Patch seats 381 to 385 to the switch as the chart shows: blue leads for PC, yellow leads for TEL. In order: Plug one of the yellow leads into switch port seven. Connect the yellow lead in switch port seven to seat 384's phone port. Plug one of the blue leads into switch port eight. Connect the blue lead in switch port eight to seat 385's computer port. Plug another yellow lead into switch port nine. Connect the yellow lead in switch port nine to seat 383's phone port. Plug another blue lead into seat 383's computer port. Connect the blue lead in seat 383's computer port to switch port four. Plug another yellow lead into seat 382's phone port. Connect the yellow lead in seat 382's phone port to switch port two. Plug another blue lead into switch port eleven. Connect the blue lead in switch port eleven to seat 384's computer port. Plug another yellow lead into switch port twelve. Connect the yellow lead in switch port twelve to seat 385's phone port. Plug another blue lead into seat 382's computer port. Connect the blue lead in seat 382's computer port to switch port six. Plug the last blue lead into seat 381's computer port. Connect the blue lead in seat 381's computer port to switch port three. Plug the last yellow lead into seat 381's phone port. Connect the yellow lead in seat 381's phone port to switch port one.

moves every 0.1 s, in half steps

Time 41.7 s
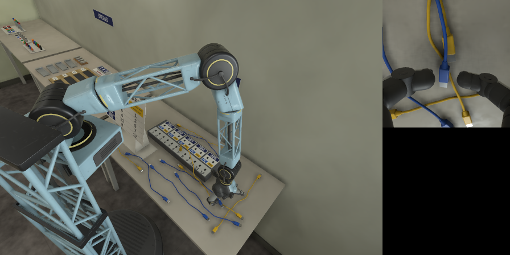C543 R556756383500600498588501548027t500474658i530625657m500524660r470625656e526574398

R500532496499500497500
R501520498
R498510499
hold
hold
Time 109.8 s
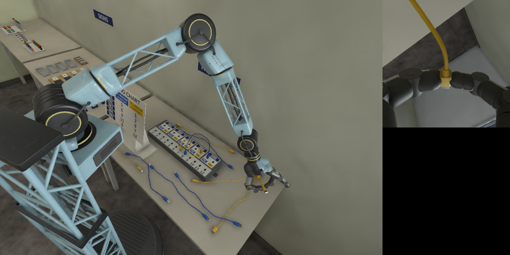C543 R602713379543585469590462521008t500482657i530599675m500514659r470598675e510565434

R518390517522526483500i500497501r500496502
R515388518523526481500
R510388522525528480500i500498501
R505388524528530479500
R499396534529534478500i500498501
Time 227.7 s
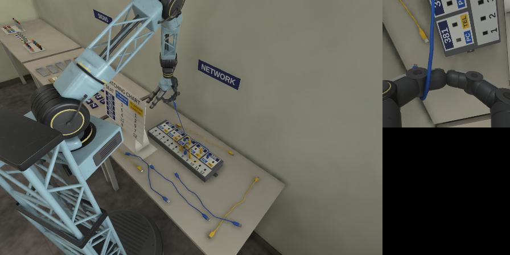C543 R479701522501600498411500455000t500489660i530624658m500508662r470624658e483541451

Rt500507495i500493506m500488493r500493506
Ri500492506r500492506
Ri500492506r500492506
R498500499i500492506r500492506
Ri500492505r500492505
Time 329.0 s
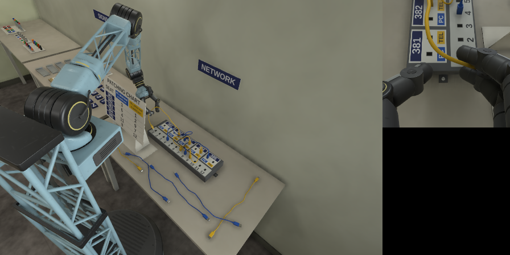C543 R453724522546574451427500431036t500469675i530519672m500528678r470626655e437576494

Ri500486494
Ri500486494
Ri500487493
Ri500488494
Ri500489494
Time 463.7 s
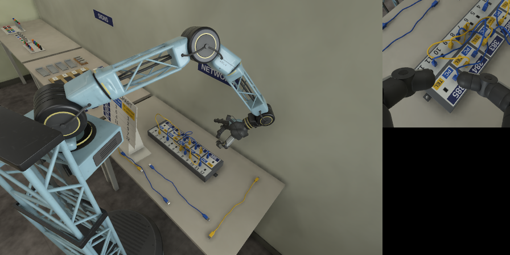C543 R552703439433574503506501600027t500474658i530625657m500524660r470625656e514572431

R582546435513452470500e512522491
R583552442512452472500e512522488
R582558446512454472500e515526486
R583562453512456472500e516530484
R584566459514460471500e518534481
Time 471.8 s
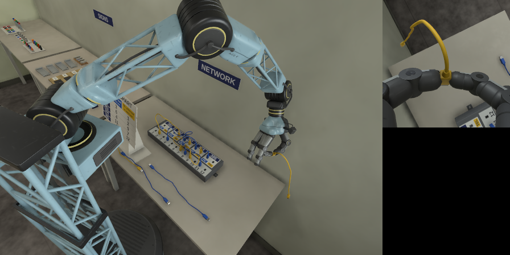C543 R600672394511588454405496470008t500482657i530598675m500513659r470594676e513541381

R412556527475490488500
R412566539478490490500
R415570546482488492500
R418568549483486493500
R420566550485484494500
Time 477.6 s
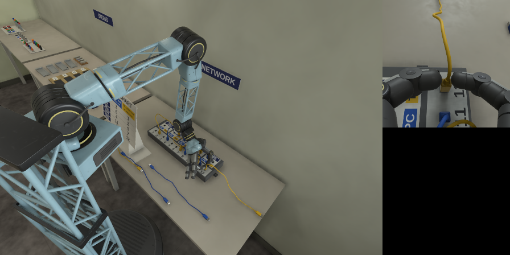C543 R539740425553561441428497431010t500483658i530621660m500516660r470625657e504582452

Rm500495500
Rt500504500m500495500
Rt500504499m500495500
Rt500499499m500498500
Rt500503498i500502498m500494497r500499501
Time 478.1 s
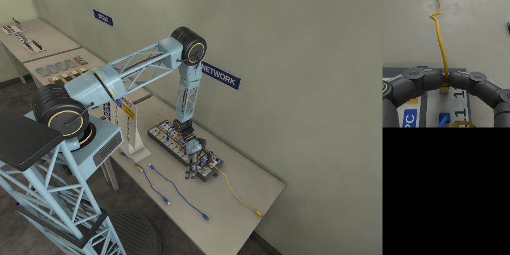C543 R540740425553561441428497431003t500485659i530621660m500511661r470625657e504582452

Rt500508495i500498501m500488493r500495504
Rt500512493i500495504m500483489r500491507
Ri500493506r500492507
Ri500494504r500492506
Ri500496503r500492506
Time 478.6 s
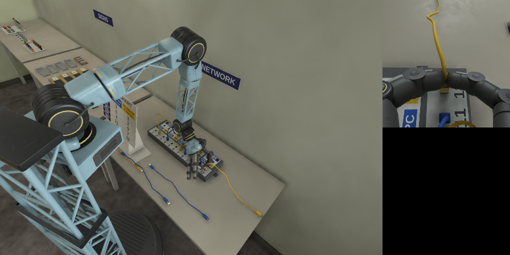C543 R540740425553561441428497431000t500486657i530612667m500509659r470616664e504582452

Ri500496502r500492506
Ri500495503r500492505
Ri500496502
Ri500494503r500497502
R498504499i500494503r500496502
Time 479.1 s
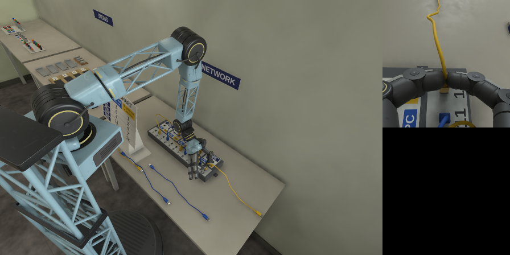C543 R540740425553561441428497431000t500487657i530604672m500509659r470606671e504582452

R498510499i500494503r500496502e507512495
R500516500t500511494i500494503m500483490r500498501e505514499
R501518498i500494503r500497501e504520500
R500520500i500495502r500497501
R501518498
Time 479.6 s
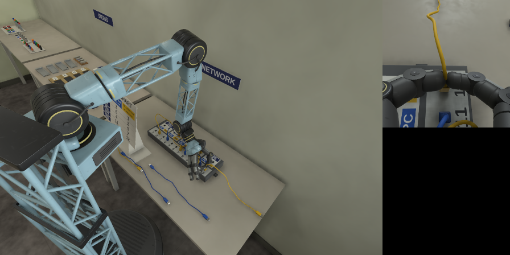C543 R539742425553561441428497431000t500487656i530596676m500509658r470599674e505585451

R502518497r500496502
Rr500496502
hold
hold
R501510498
R501504498
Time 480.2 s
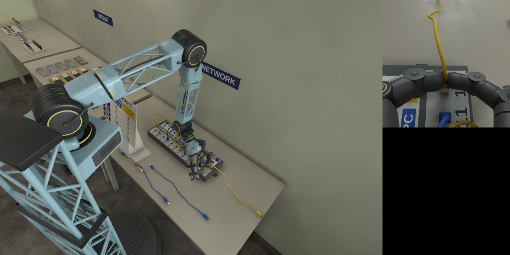C543 R539742425553562442428497431000t500487656i530595676m500510658r470595676e505584451

R501500498
R501498498
R501498498
hold
Rr500499500
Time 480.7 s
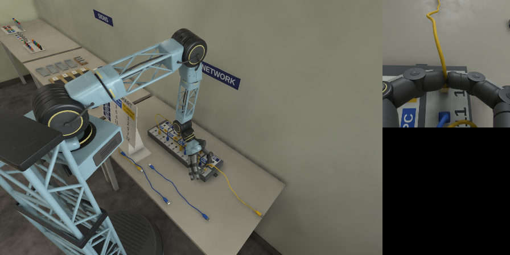C543 R539741425553561441428497431000t500487657i530595676m500509659r470595676e505584452

Rt500508496i500499501m500487493r500498500
Rr500499500
Rt500504498i500507497m500493496r500508496
Rt500496500i500517491m500504499r500520489
Rt500490502i500528482m500511501r500524486
Rt500489502m500512501r500520487
Rt500491501i500512491m500510502r500515489
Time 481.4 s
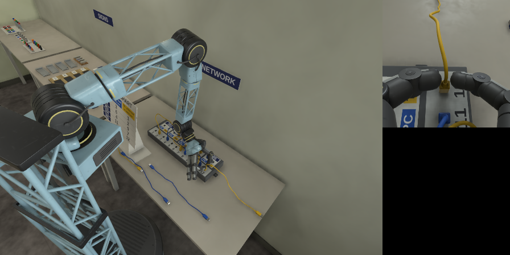C543 R540741425553561441428497431015t500480658i530619662m500518659r470617664e505584452

Rt500496500i500506495m500504501
R499500502t500499499m500501500
hold
hold
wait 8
R494496506t500498500m500503500
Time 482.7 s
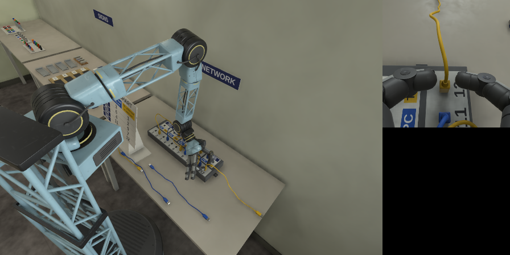C543 R539741425553561441428497431022t500476658i530623658m500522660r470625657e505584452

R488490512501500498500
R480482523502500497500m500502500
R470474531502500497500e483476513
R461452542e477456512
R460428544e469432510
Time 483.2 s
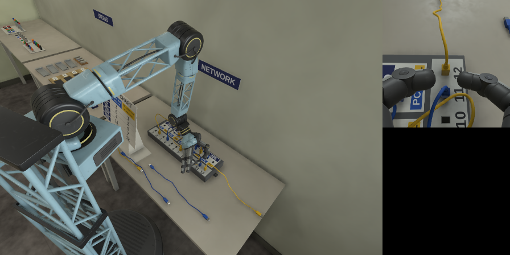C543 R532733433554561443428499431026t500474658i530623658m500524660r470625657e501578455

R472404532e471410495
R488394516502504501500e477400475
R503388499504514500500e485394454
R508392491508526502500e491398437
R510408492512540503500e501414427
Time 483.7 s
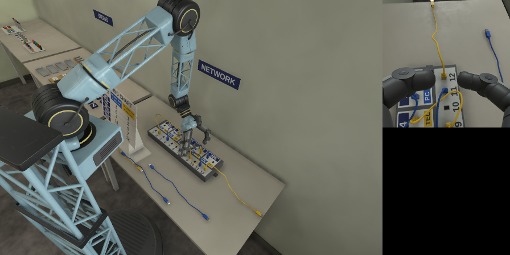C543 R530706435547564439420502440027t500474658i530623658m500524660r470625657e495552447

R514426492516550505500e512436424
R522448490518556506500e524456424
R531462483519556504500e530474425
R538472474518556501500
R545478466518556501500
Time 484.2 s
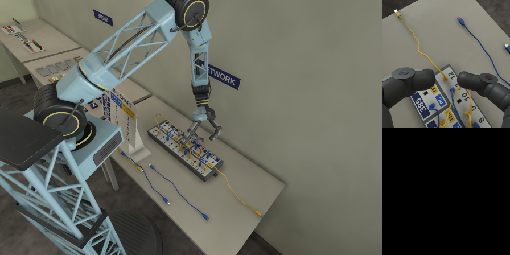C543 R536694431514576436401506486027t500474658i530623658m500524660r470625657e500541427

R551484456516558500500
R557488450514558499500
R558492444514556499500
R559496439514556496500
R557504438512556495500e536518419
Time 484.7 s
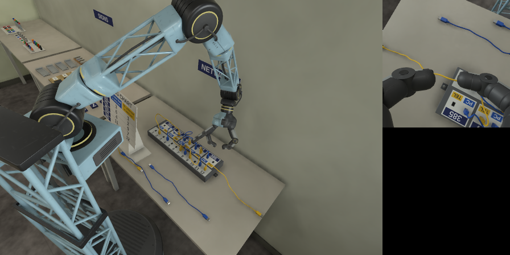C543 R550692417484583447408506538027t500474658i530623658m500524660r470625657e509541408

R558510441513556494500
R557520445512554491500
R555528449512554488500
R552538454510554487500
R554542455511554485500
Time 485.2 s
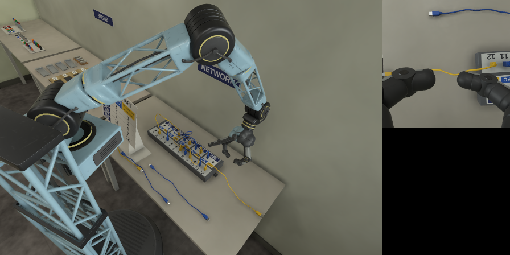C543 R564699404470590468438508578027t500474658i530623658m500524660r470625657e517549390

R553550457509554484500
R554554460508554482500
R553560461507554481500
R552564463504554481500
R553568461502552480500
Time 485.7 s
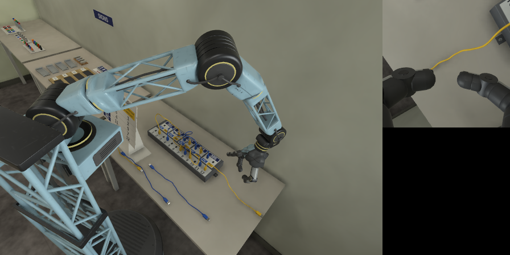C543 R579715394473595487486509599027t500474658i530623658m500524660r470625657e523561379

R551572460500552479500
R549572459501554478500
R550572458501554478500
R551572453500552479500
R552572451500552479500
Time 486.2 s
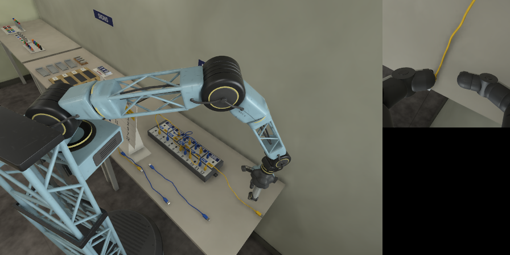C543 R593734383486599497536507593027t500474658i530623658m500524660r470625657e528574374

R550574446500552477500
R547572444500552477500
R537562452499542481500
R526548467501528487500
R513528482500514493500
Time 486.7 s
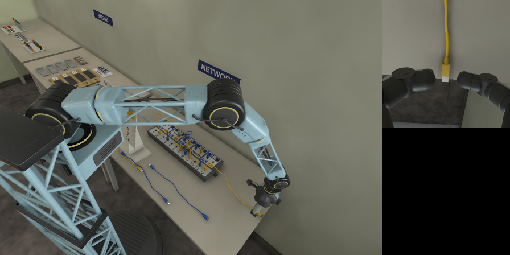C543 R603750371500600500568500573027t500474658i530623658m500524660r470625657e531588369

R504510493
R499500502499500497500
R497500501
hold
R500502500
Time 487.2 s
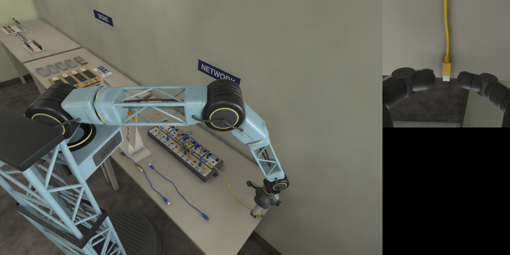C543 R603750370502600499568499573027t500474658i530623658m500524660r470625657e531589369

R502516501
R504532500
R504546500499498502500
R506546501
R502538501
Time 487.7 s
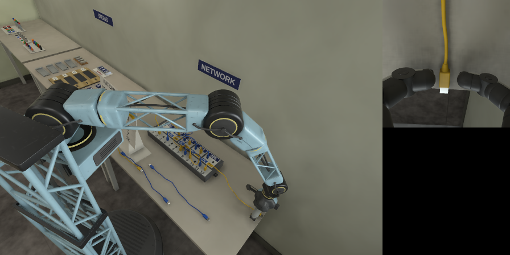C543 R604760370501600499568500574027t500474658i530623658m500524660r470625657e532598370

R501522498498500499500
R501508498
hold
Rt500499501m500501501
hold
Rt500502501m500500501
R498504499t500505501m500496501
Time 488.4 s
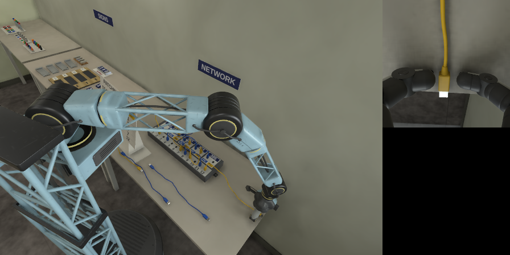C543 R604761370501600498568501573025t500475657i530623658m500523659r470625657e532600370

R498502499
Rm500496501
Rt500503500m500496500
Rt500503500m500496500
R499502502m500495500
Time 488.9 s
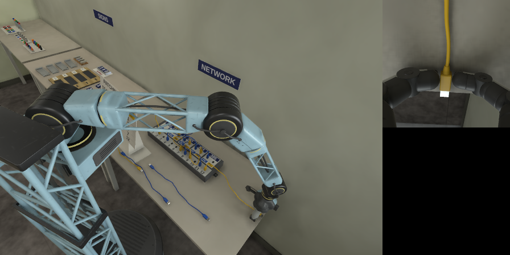C543 R604761370501600498568501573014t500480657i530623658m500517659r470625657e532600370

Rt500503501
Rt500499500m500500501
Ri500500499m500501500r500499501
Ri500499500r500498502
hold
hold
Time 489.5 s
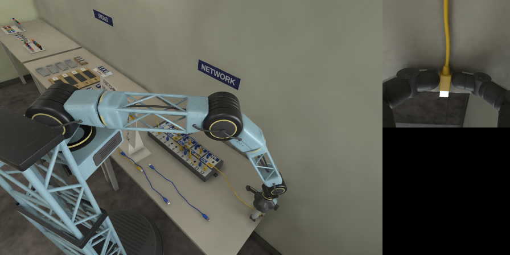C543 R605761370501600499568500573014t500480657i530621661m500516660r470623658e532600370

Rt500501500i500502499m500499500r500499501
R498502499
hold
R498502499
Ri500498501
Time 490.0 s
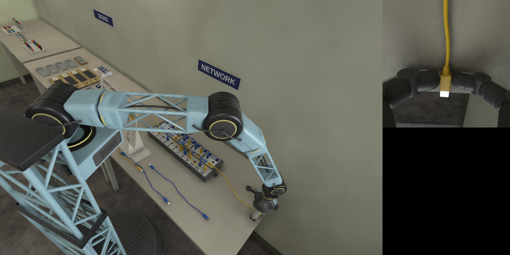C543 R604761370501600499568500573013t500480657i530622659m500516659r470623659e532600370

R498502499498500499500
R498502499495500493500
R498502499488500484500
R498502499482502476500
R497502501479502472500
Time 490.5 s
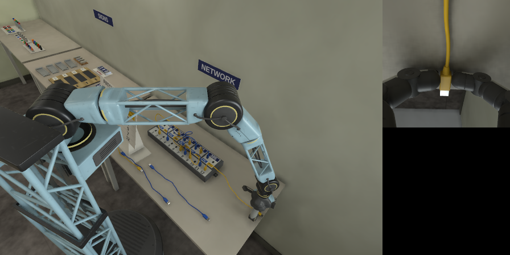C543 R605761370514598490568497573012t500481657i530621659m500516659r470622659e532596378

R496504502478502471500
R497504501479502472500
R499506502480502475500
R500506500481502477500
R501506503484502479500
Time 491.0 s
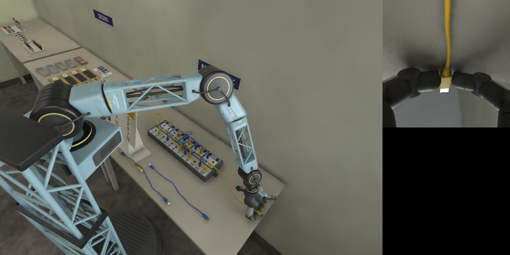C543 R605760369536590475568493573012t500481656i530622659m500516660r470622659e528597408

R502506501487502483500
hold
hold
hold
hold
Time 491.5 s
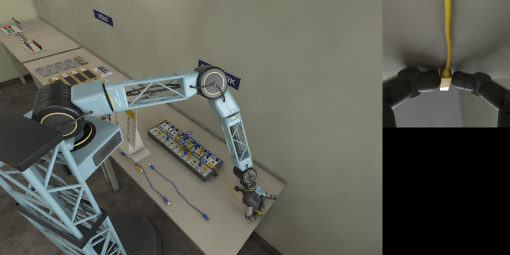C543 R605760369541587472568492573012t500481656i530622659m500516660r470622659e525601420

R500482500m500496498
R498456503497502501500t500504499i500497503m500489494r500498502
R492430518497508512500t500510495i500495504m500481489r500495504
R478418538498514527500t500511495i500492506r500491507
R470416552499516537500t500512494i500492506m500483489r500492506
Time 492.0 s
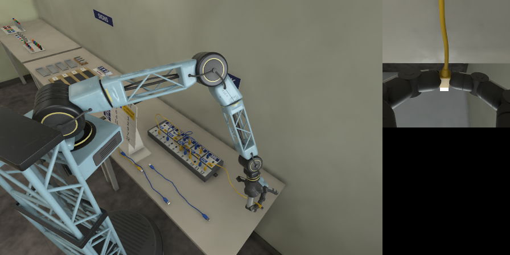C543 R602746375529590468573501568009t500482656i530615664m500513658r470616664e523589421

R461422558502516540500t500513494i500492505m500480488r500492506
R453432565505514542500t500514493i500492505m500478486r500492505
R444444569512512544500i500492505r500492505
R439458573519510546500t500515492i500492505m500476485r500493504
R440464576524508546500i500492504r500492504
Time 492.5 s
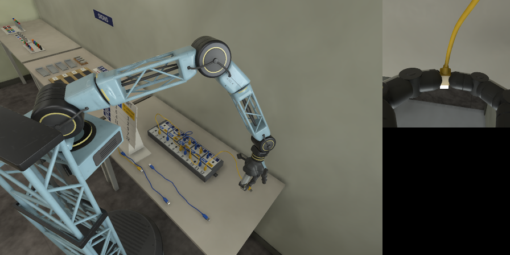C543 R587731392490597476575523562008t500482657i530604672m500513659r470605671e522574414

R444464581529506545500i500492504r500493504
R446462584536504542500i500493504r500493503
R450458582541502540500i500495503r500494503
R452456578544502540500
R453458577545502538500
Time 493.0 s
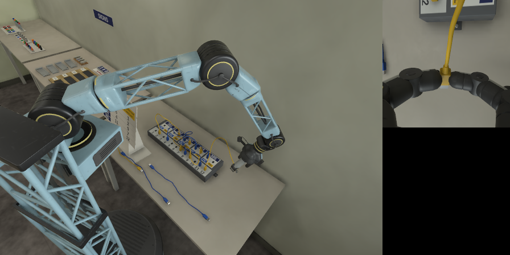C543 R573721414457590507567527569008t500483657i530596676m500513659r470596676e526573397

R453464572547502534500
R450476566550504534500
R448486562551508532500
R443502562552512530500
R440516560551514528500
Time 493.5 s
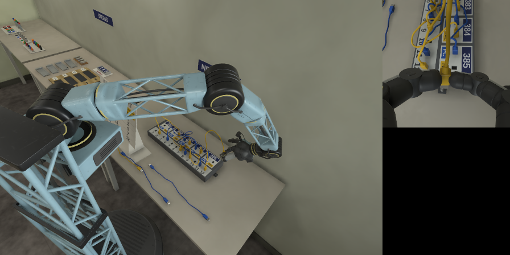C543 R559717433437564544565513575008t500483657i530595676m500513659r470595676e530583380

R443534557549518526500
R454548552546518524500
R471574534530514515500
R487592514515508506500
R495588504
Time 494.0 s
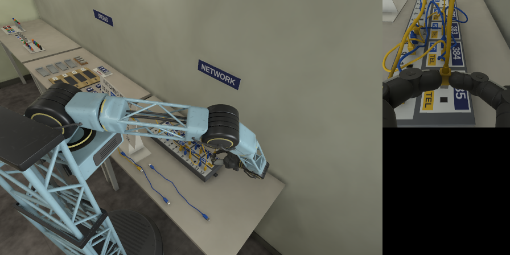C543 R551734442435541564571503570008t500483657i530595676m500513659r470595676e533610369

R497568501
R500536500
hold
hold
R497500501
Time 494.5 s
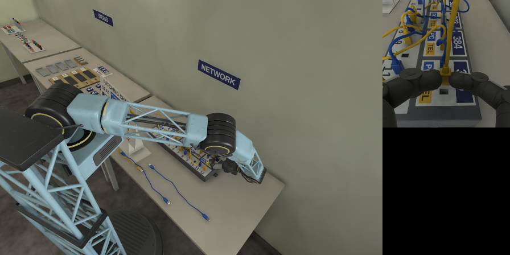C543 R551741442435541565572503570008t500483657i530595676m500513659r470595676e532620369

hold
hold
R504504498502500501500
R507510492502500504500
R504512493
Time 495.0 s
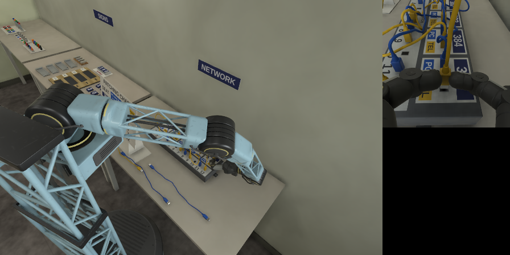C543 R551742441435539565572504570008t500483657i530595676m500513659r470595676e532622369

R501510498
R498508503
R498510503
R499508502
R497508501
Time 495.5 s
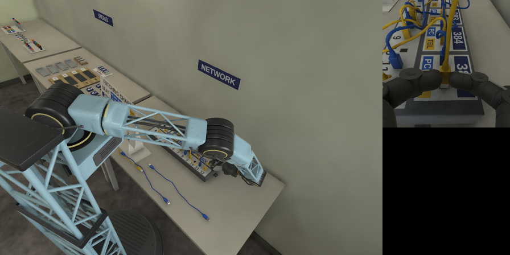C543 R551744442435539565572504570007t500482657i530595676m500513659r470595676e531625370

hold
hold
hold
hold
R496500502
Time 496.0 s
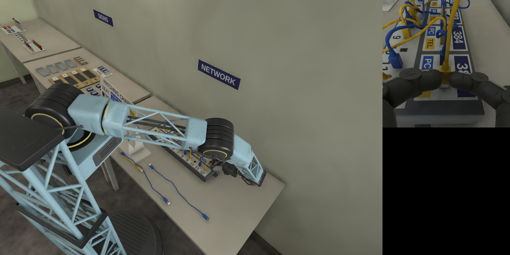C543 R551744442435539565572504570007t500483657i530595676m500513659r470595676e531625370

R496492502
R497484501
R497480501
R500486500
hold
